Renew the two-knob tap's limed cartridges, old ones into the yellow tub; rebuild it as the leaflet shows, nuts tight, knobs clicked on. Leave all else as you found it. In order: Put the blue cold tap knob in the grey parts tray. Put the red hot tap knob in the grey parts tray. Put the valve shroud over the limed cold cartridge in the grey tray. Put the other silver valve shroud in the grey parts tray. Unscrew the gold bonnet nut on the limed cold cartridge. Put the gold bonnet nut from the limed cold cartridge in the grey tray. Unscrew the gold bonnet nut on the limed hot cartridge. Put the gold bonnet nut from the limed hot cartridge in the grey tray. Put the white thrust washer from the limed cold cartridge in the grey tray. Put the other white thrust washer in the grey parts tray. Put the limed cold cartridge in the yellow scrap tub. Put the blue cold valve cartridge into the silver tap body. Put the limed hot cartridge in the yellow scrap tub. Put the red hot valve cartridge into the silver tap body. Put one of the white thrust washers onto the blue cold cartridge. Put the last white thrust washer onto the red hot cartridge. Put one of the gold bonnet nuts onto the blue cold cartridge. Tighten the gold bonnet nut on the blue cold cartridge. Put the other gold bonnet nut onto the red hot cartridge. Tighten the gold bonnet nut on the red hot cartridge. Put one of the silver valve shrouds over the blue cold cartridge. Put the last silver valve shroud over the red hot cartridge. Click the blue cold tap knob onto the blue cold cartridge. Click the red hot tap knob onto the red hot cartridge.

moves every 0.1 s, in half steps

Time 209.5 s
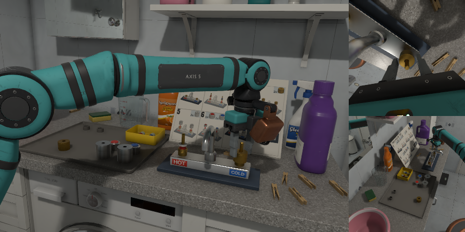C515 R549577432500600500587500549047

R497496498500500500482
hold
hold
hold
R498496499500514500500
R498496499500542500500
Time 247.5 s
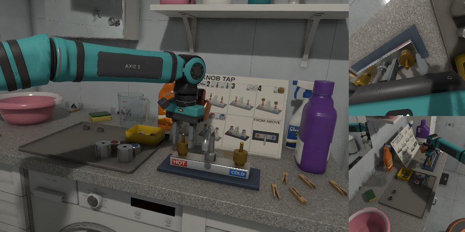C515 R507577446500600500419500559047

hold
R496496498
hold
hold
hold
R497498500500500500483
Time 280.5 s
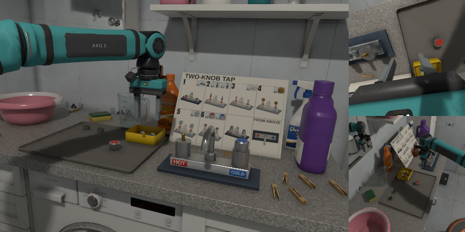C515 R474562464500600500405500532060

R350552563
R360564560
R391572545
R425574529
R461556515
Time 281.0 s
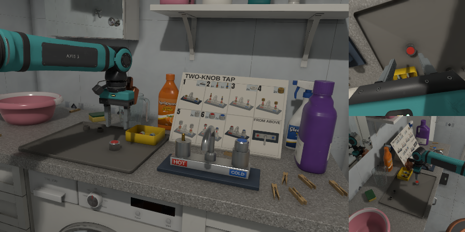C515 R449575475500600500405500532060

hold
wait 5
R499498498
hold
hold
R501502497
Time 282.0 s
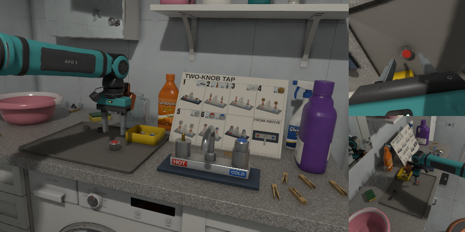C515 R447580476500600500405500532060

R501510497
R501524497
R499540498
R497552499
R497558499
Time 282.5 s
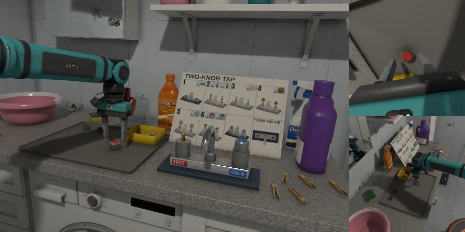C515 R447585476500600500405500532060

R497552499
R499542498
R499526498
hold
hold
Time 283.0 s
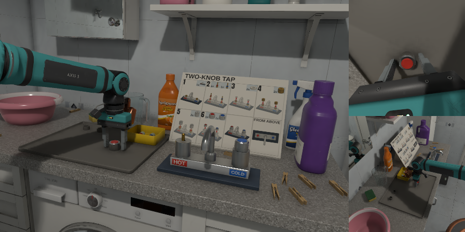C515 R447594476500600500405500532060

hold
hold
R499498498500500500469
hold
hold
hold
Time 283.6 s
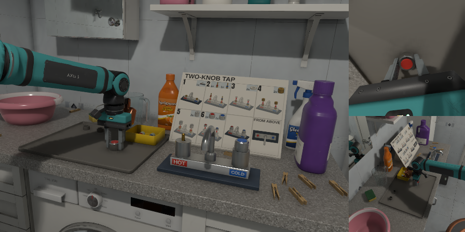C515 R447594476500600500405500532039

R497486499
R497466499
R497438499
R499414498
R520402489
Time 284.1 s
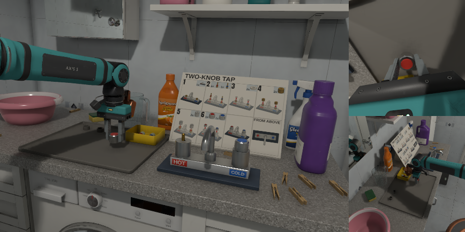C515 R447584476500600500405500532039

R554402471
R592412452
R621428439
R635444432
R642454427
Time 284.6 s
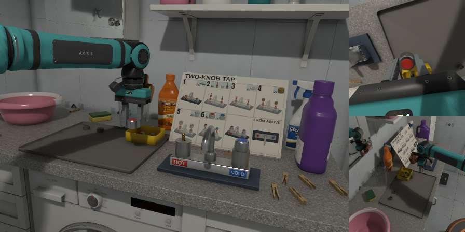C515 R467569466499600501405499532039

R644458426
R645458424
R644462426
R642468427
R624484435
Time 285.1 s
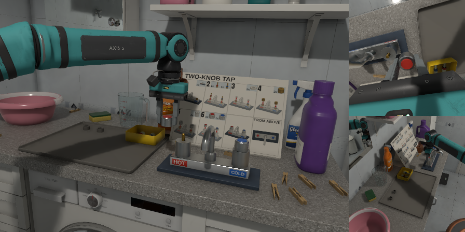C515 R494562453499600501405499532039

R595508449
R561520467
hold
hold
hold
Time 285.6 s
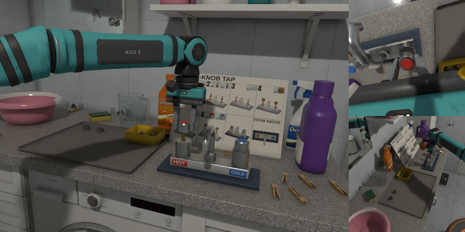C515 R507564446500600500405499532039

hold
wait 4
R496502499
R496508499
R496520499
R496528499
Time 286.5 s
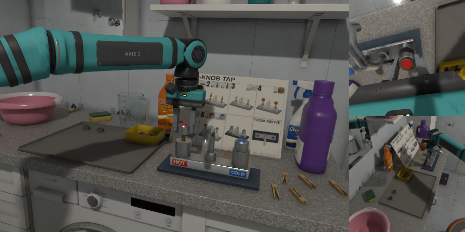C515 R507566446500600500405500532039

R496534499
R496532499
R497528499
R497520499
R497516499
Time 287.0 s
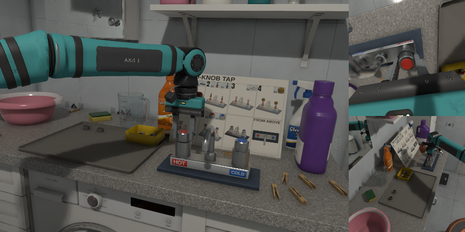C515 R507572446500600501405500532039

R497520499
R497522499
R497518499
R497512499
R496506499
R496500499
R496494499
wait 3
R496494499498500501536
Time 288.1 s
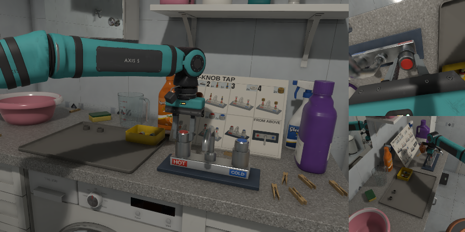C515 R507572446500600500405500532039

hold
hold
hold
hold
hold
R497480499
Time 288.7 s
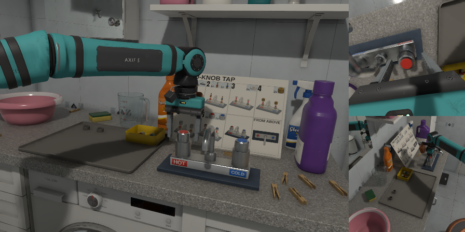C515 R507571446500600500405500532075

R497450499
R499412496
R500382494
R508368485
R515364470
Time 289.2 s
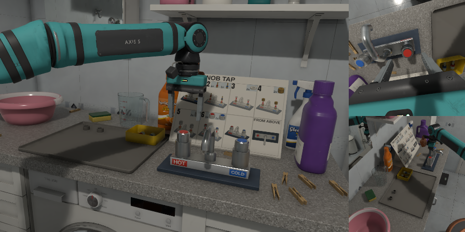C515 R507552445500600500405500532075

R525378456
R530398444
R526430451
R516460467
R506484485500500500500
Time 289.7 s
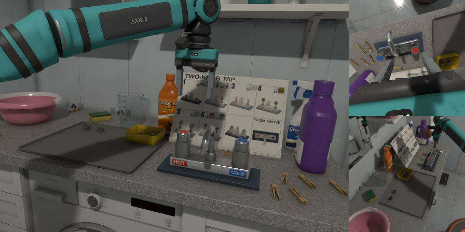C515 R513536436500600500405500532075

hold
hold
hold
hold
R497496499
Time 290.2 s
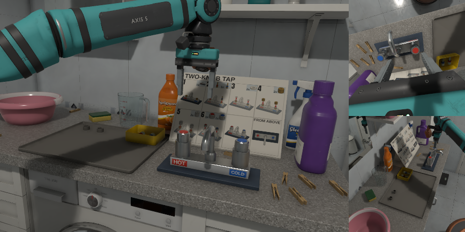C515 R513536436500600500405500532075

hold
hold
hold
hold
hold
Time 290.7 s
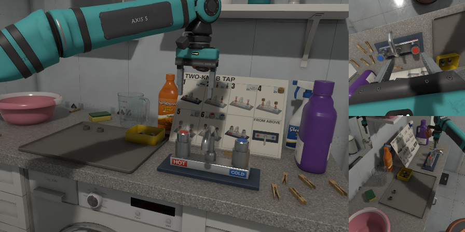C515 R513536436500600500405500532075

done
